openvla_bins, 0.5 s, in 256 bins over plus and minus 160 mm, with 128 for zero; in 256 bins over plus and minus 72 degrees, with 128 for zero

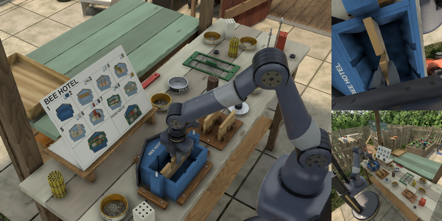R 38 181 1368, 0 73 68, 82 38 -42, 11. Base. Camera 1139, 0 -74 -67

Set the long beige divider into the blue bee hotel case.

128 136 136 128 128 128 0 128 128 128
